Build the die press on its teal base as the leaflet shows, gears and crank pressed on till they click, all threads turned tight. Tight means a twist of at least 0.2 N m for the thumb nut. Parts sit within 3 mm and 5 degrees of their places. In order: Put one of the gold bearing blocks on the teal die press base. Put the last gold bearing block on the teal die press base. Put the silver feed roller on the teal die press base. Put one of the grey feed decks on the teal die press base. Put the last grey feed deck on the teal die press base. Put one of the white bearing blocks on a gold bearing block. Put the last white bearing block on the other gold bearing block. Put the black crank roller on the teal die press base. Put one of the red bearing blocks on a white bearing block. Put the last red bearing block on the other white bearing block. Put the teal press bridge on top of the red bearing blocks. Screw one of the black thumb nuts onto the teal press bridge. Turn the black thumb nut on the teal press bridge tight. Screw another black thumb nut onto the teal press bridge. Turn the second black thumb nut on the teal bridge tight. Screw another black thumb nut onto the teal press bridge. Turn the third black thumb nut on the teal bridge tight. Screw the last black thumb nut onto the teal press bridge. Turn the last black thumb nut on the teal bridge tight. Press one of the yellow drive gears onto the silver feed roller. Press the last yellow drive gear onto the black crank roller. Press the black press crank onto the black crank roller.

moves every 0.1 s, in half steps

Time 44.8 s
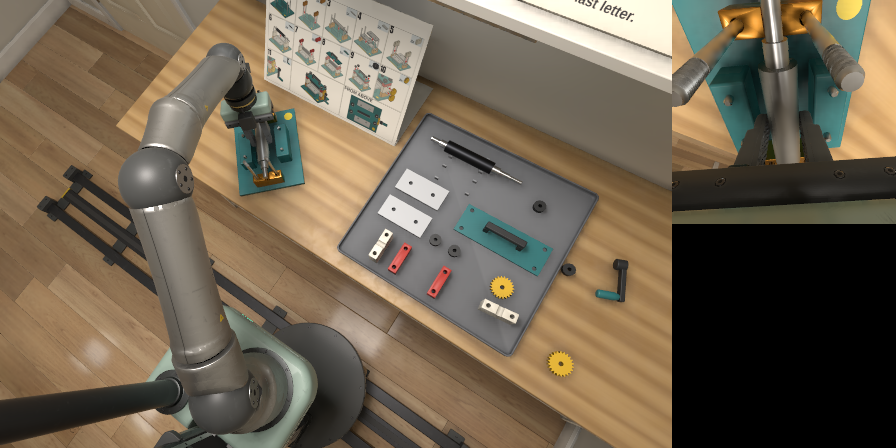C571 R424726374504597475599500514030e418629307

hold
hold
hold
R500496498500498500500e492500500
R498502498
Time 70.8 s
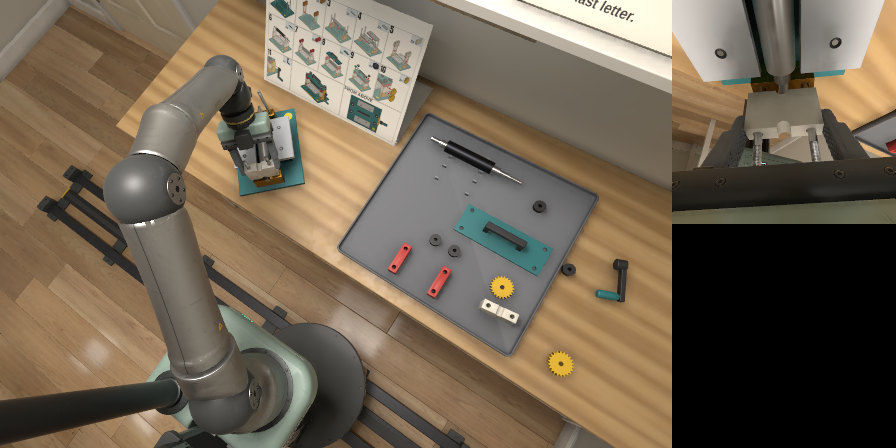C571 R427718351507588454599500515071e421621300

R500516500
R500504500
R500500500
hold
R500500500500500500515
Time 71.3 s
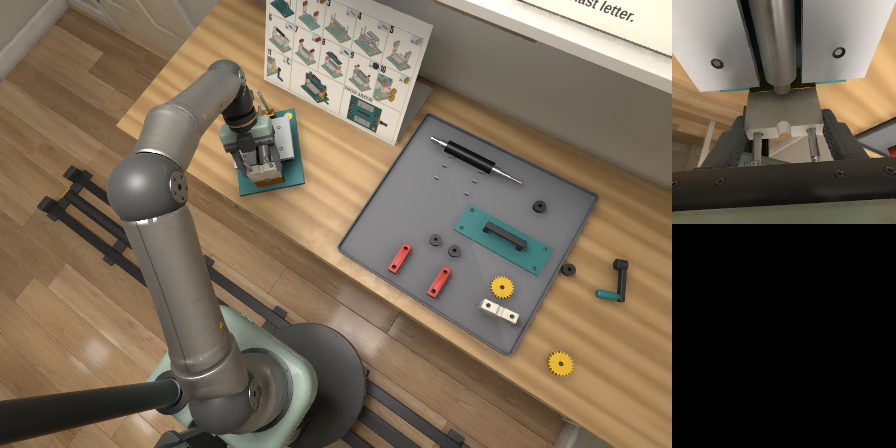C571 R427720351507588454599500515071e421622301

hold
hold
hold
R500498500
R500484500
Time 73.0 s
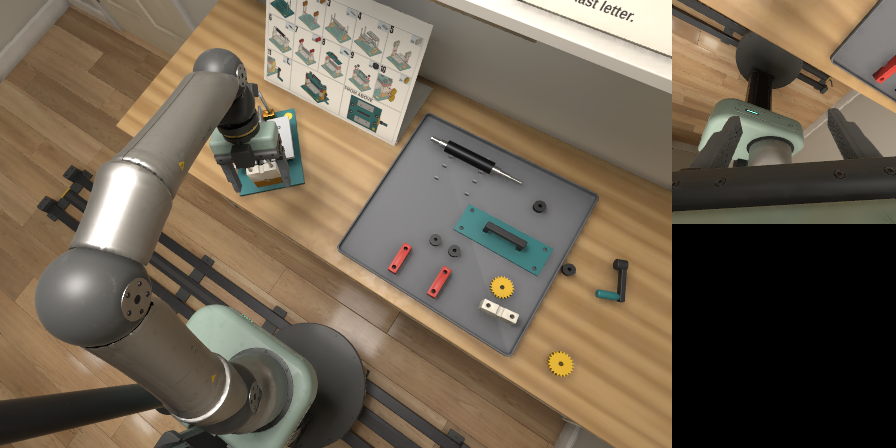C571 R443679322501593462600500503086e428595263

R571504408510514500500
R580512418510514500500
R587518425510514500503
R594524435510514500500
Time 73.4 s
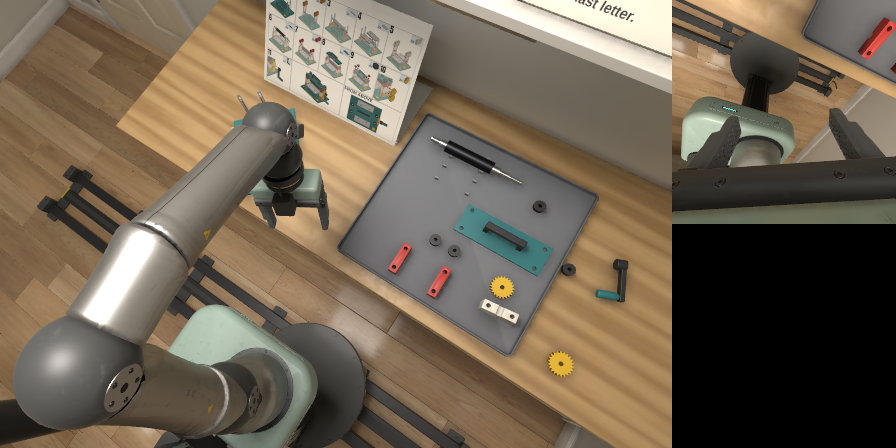C571 R461683304497595470600501491089e431591246

R600528444510514498500
R605534455510512498500
R606538461510512498500
R606538463509514496500
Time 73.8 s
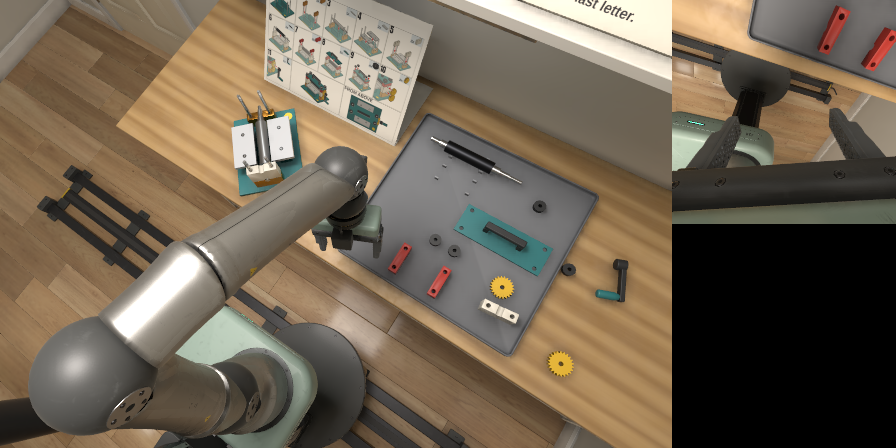C571 R485691293495597478598501481089e435591245

R608538463509512496500
R609538465510512498500
R609538465510514498500e540516548
R608538463509514496500
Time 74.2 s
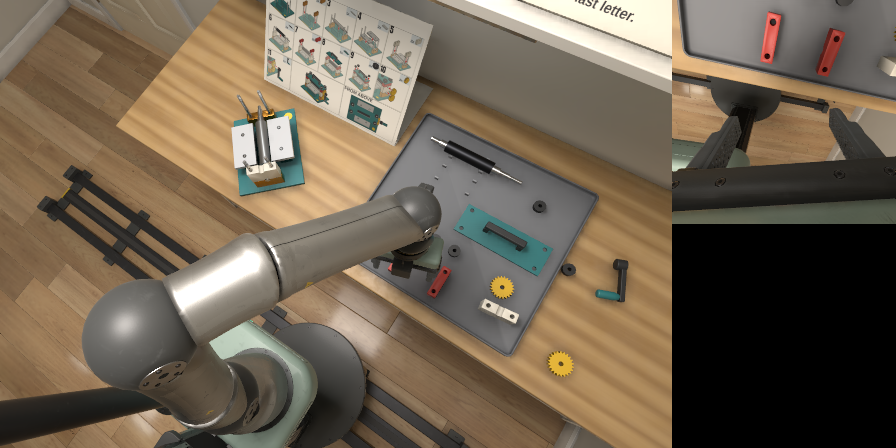C571 R509699285495599486596501471089e443594253

R607538465509512494500
R609538465509512496500
R609538465509514496500
R611538464511514493500
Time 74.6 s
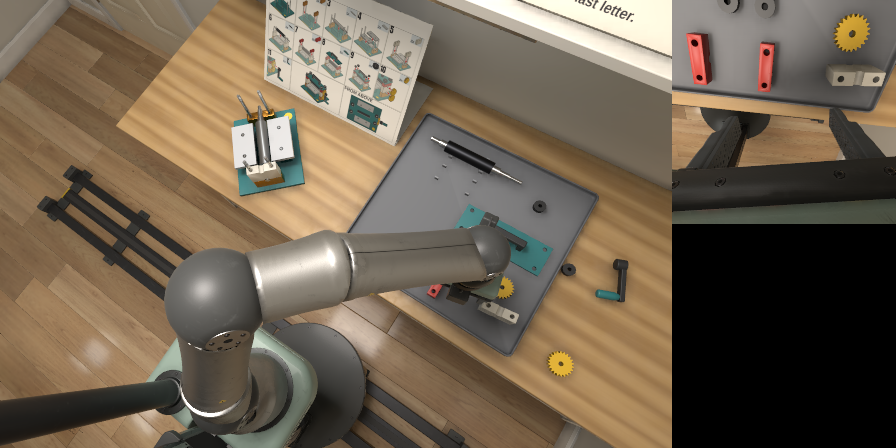C571 R533708276497600493592500461089e458601262

R609538465511512493500
R601540467509512496500
R588542474507512496500
R556540485
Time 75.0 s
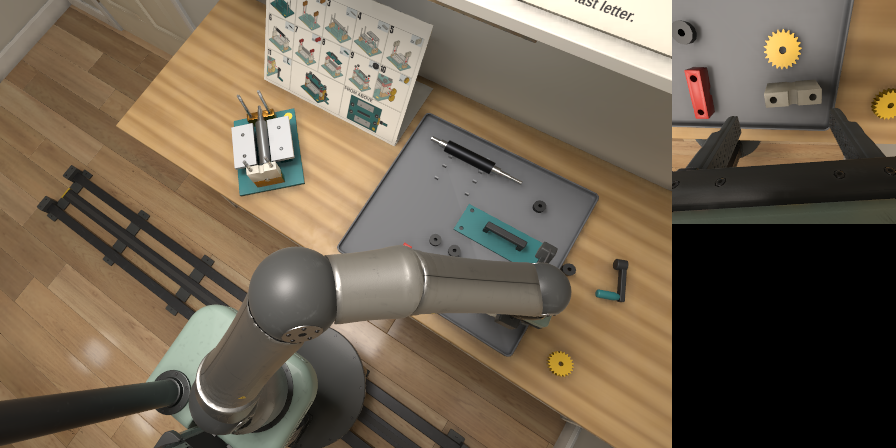C571 R553716269499600499589500453089e475610264

R524536497503502497500
R505520503
hold
hold
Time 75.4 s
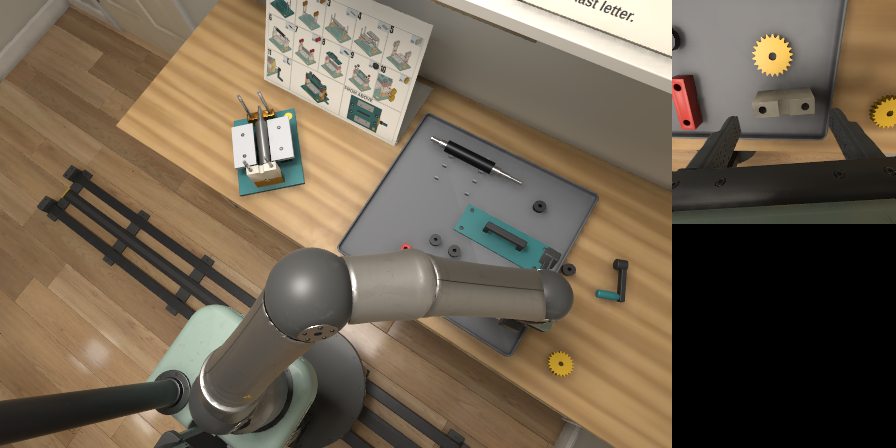C571 R555720269500600500588500453089e479613264

hold
R500514500
R500528502
R502538502e514518515
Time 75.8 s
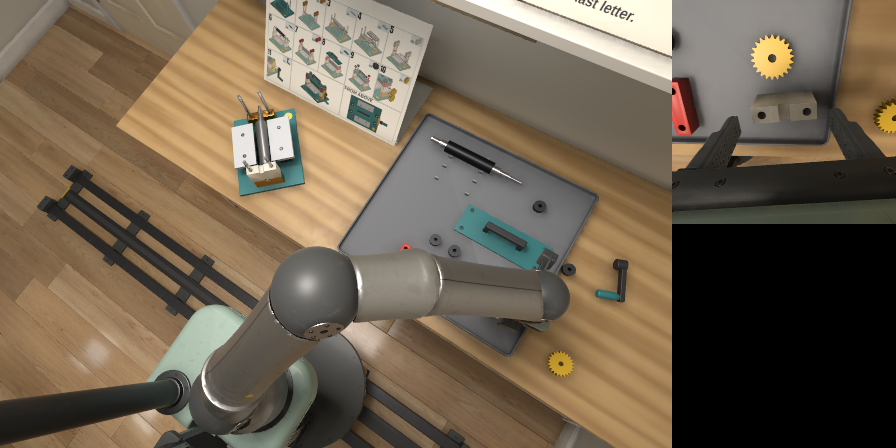C571 R555724269500600500588500453089e480614265

R500540500
R500536500
R500528500498500500500
R500516500
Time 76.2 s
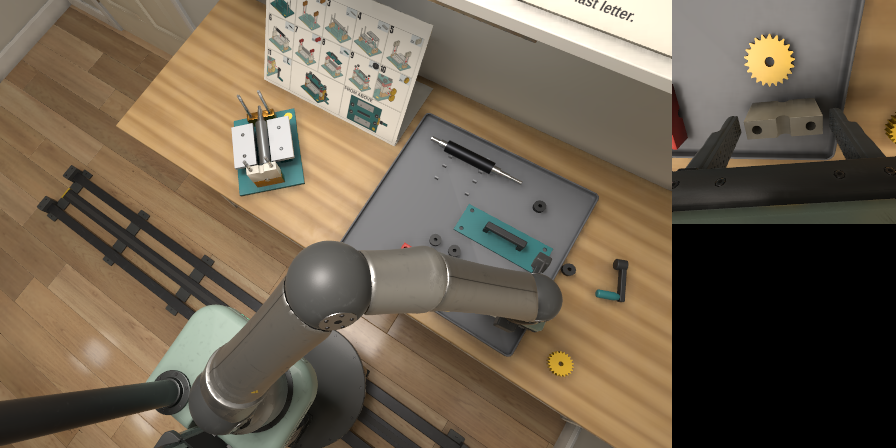C571 R555732269500600499588500453089e483618267

hold
hold
hold
R498500500500500500470
hold
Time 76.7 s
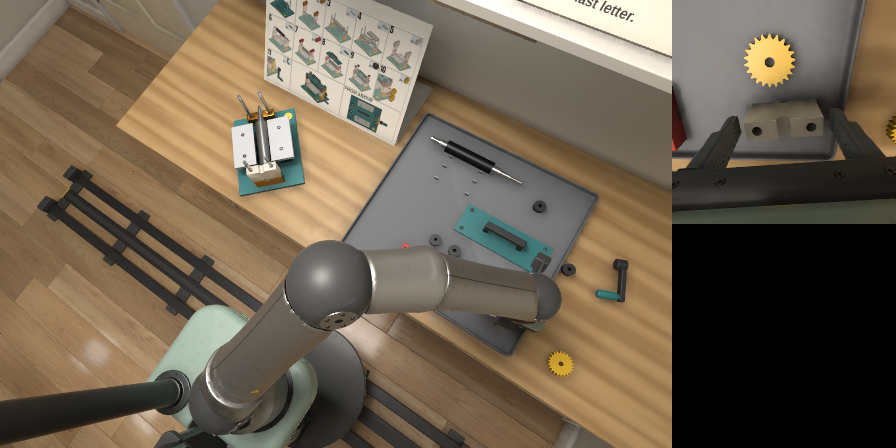C571 R555732269500600499588500453089e483618268

hold
hold
hold
hold
hold
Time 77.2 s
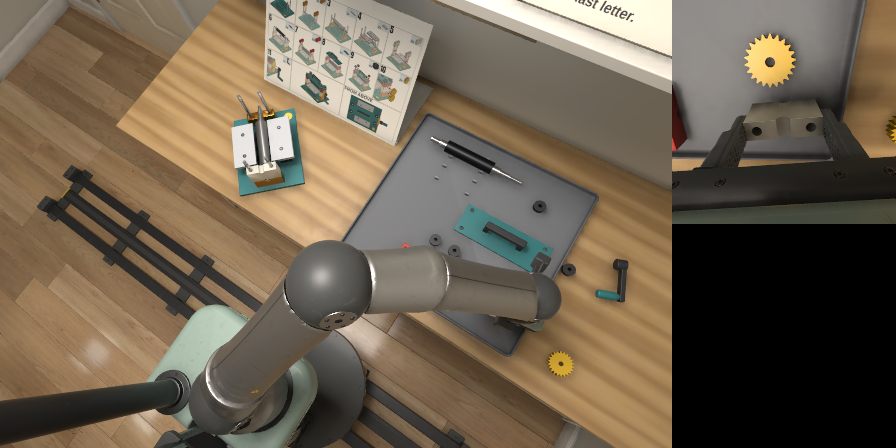C571 R555731269500600499588500453071e483618268

hold
R500498500
R500484502
R495466507
R471454527500496500500
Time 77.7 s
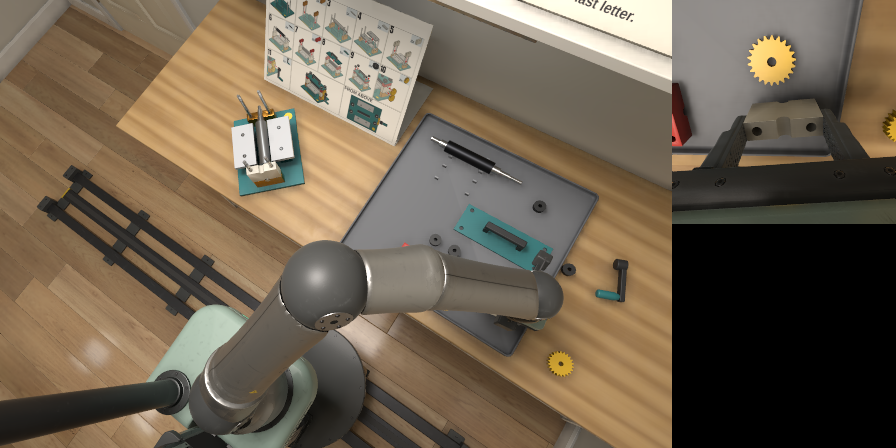C571 R555728269500600499588500453071e481616267

R446450549500492500500
R427458568500490500500
R417472576500488500500
R412480582500488500500
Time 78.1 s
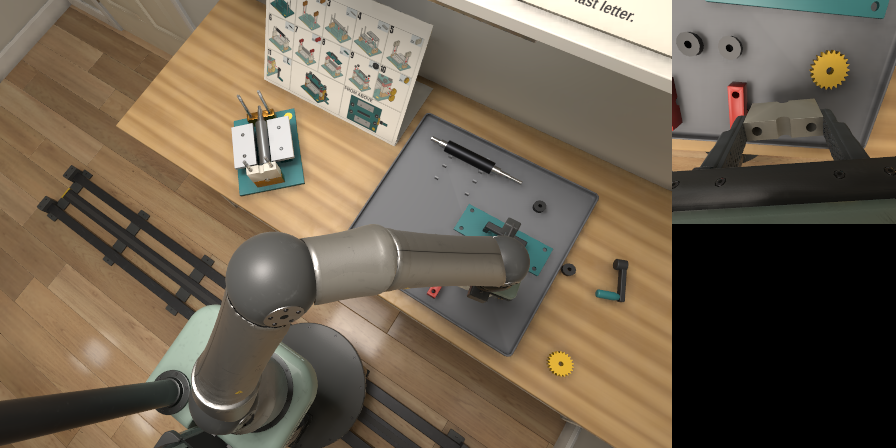C571 R540719283500600500592499460071e468608268

R410480582500488500500
R412480582500488502500
R412480582500488502500
R412480582500488500500e445488509
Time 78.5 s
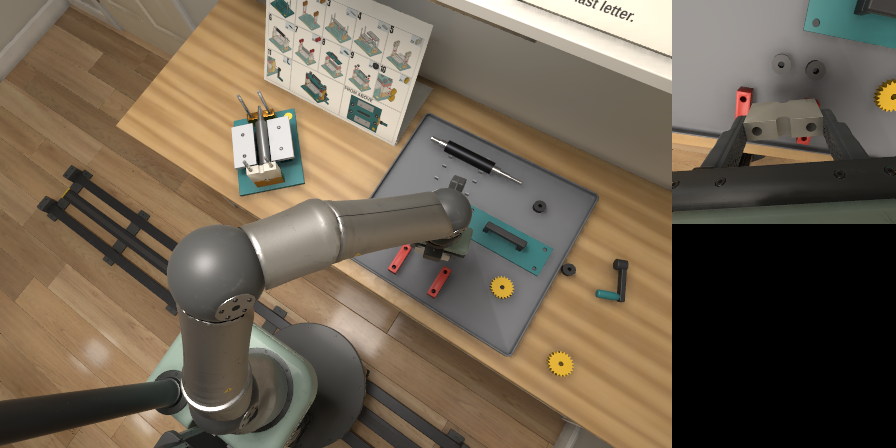C571 R520715302500600500595500469071e455602269

R410478582500488500500
R412478582500488502500
R414480581500488502500
R412480584500488500500
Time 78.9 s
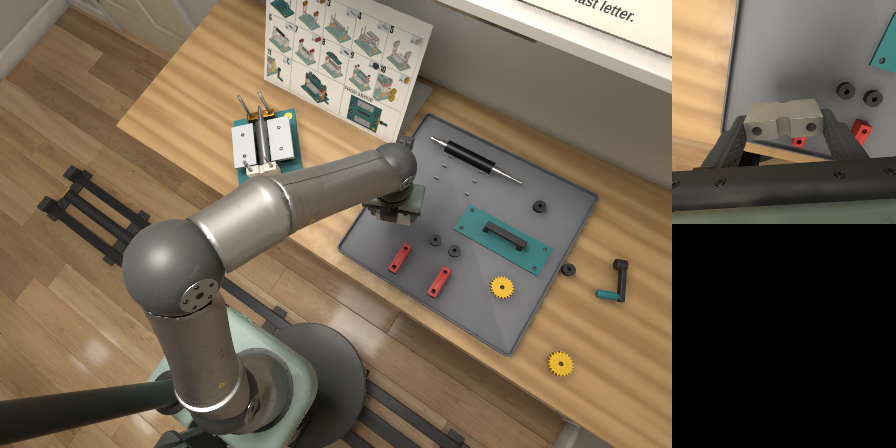C571 R500710320500600500597500478071e444601271

R411480584500488500500
R412480582500488500500
R412480582500488500500
R412480582500488502500
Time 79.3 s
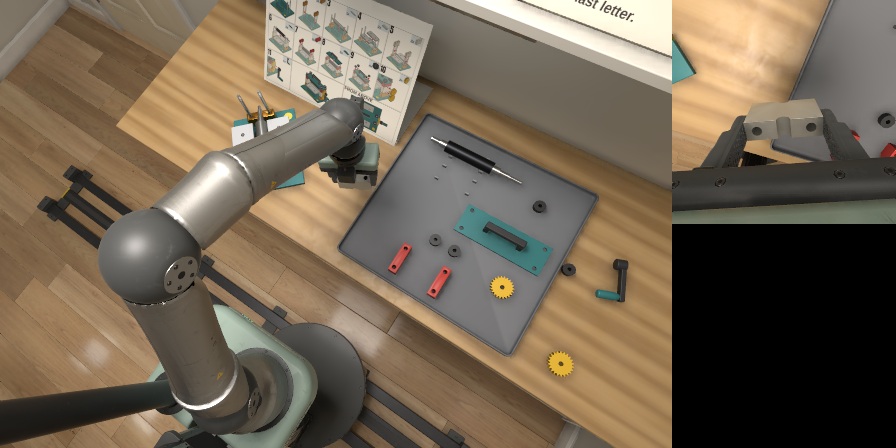C571 R480705339501600499599499487071e437601274

R412480582500488502500e468512530
R412480582500488500500
R412480582500488500500
R414480583500488500500
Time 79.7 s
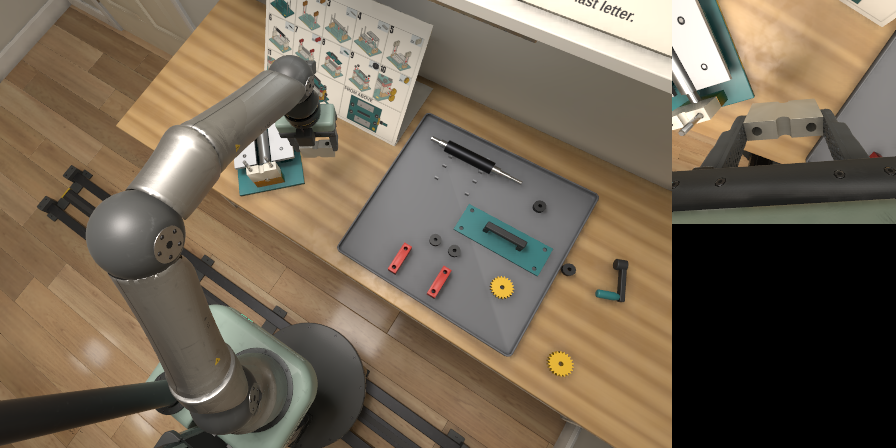C571 R461701357500600499600500496071e430605281

R412480584502488500500
R410480582502488500500
R412480582500488502500
R412480582500490502500
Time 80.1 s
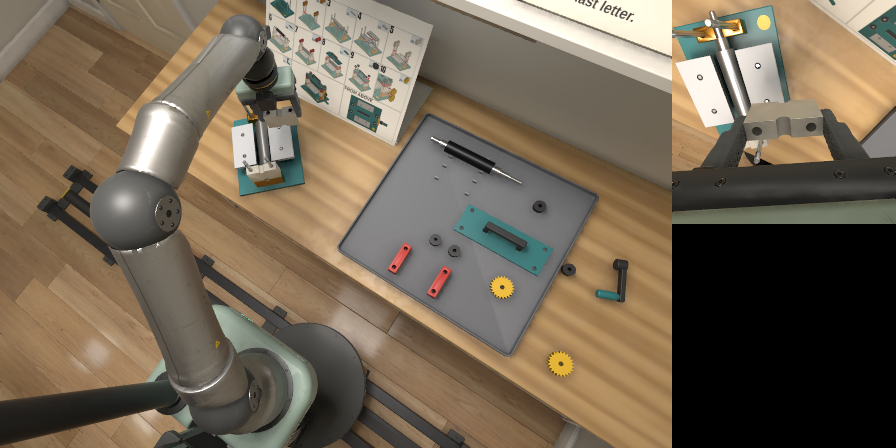C571 R441696376500600499600500505071e425612291

R412480582500490500500
R417484576500488500500
R426494570502488502500
R453510546
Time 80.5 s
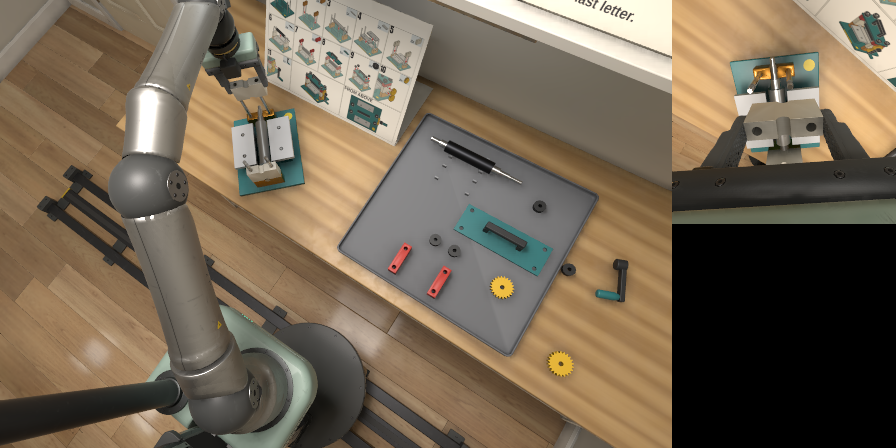C571 R423693393500600499599500514071e419625304

R478524519500498500500
R495518505
hold
hold
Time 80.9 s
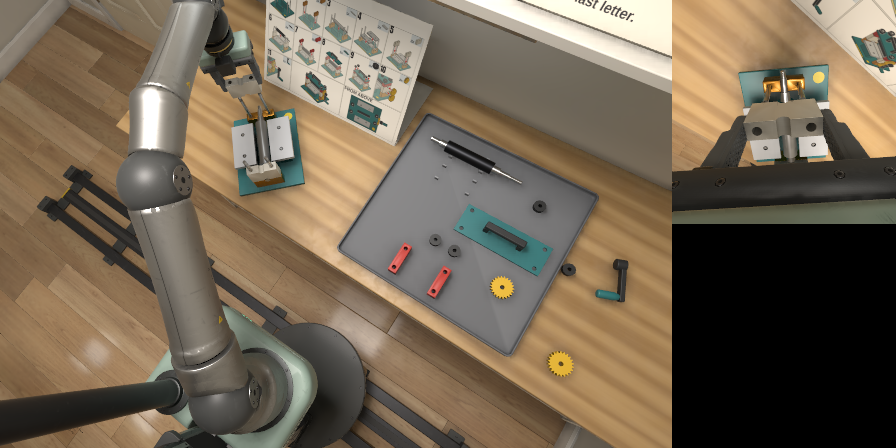C571 R420696396500600499599500515071e418628306

hold
R500508500
R500516498e491500498
R500522498
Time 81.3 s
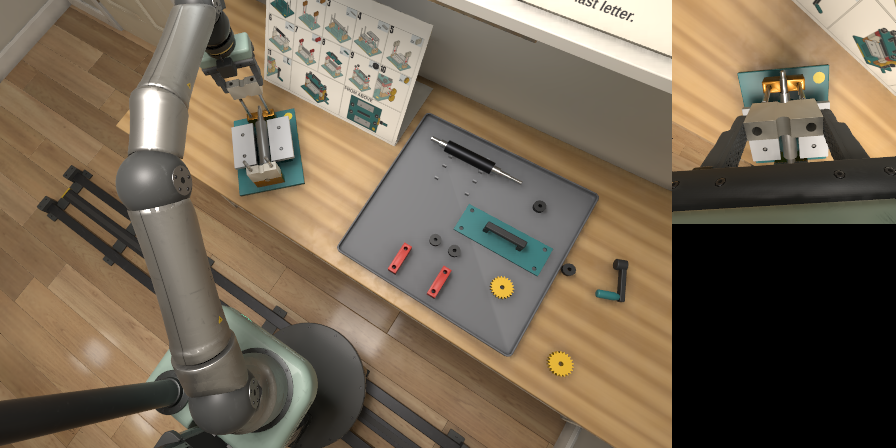C571 R420698396500600499599500515071e418628306

R500524500502500500500
R500524500
R500518500
hold
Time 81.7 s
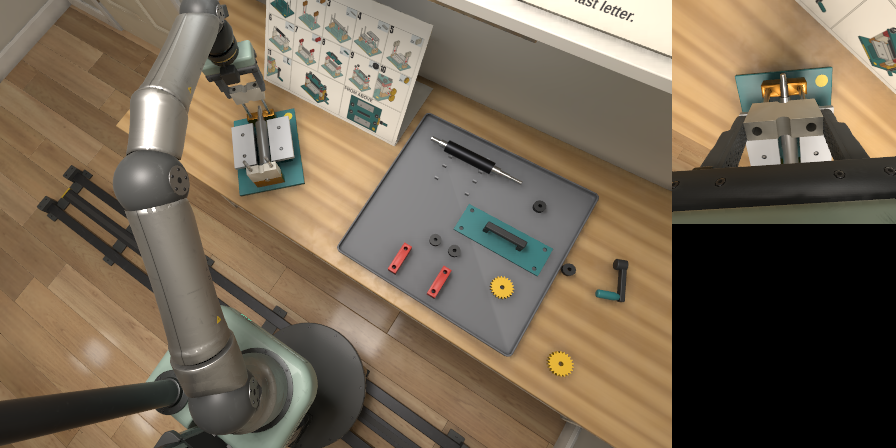C571 R420703396500600500599500515071e417629307

hold
hold
hold
R500520500
